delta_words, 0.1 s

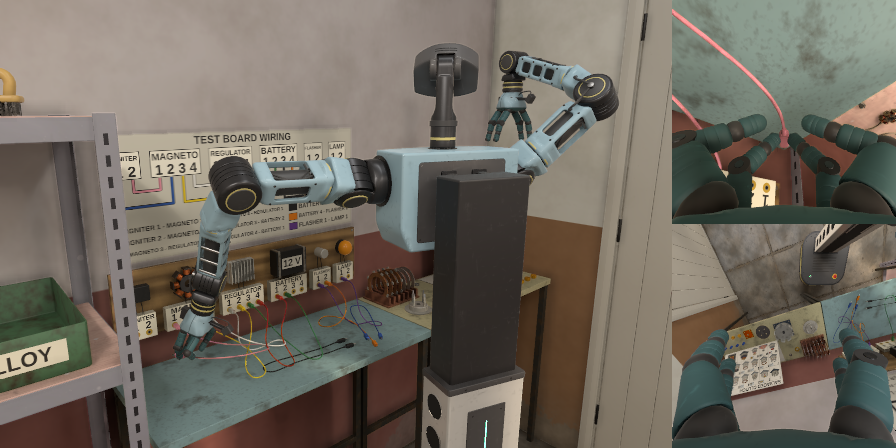R 540 67 1530, 0 100 0, -93 0 -38, 112, tips 19 -66 131, 19 66 131, -19 66 131, -19 -66 131. L -381 592 1134, -33 94 9, -24 0 -97, 29, tips 19 23 109, 19 -23 109, -19 -11 133, -19 12 133. Base. Camera 692, 0 22 98, 100 1 0

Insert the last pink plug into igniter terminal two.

R right 0 L left 28 up 16 away 12 cw 20 open 1t500501500i500499500m500517492r500484494 B500500500
